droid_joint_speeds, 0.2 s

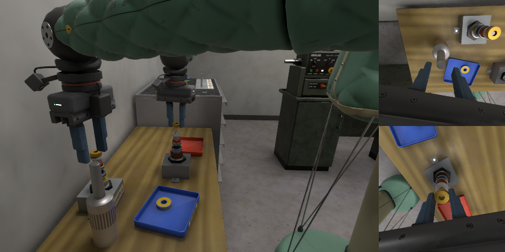R joints 94 -6 -105 83 -85 75 -3, 665 342 181, 0 0 -100, 100 3 0, 27. L joints 81 78 -86 96 87 -85 20, 709 655 220, 0 0 -100, 3 -100 0, 41. Torso joints 749. Camera 402 959 414, 31 -89 -34, -94 -34 1

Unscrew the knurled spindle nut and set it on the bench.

[0.00, 0.04, 0.03, -0.16, 0.04, 0.04, -0.20, 1.00, -0.03, -0.02, 0.03, 0.19, -0.03, -0.01, 0.21, 0.63, 0.000]
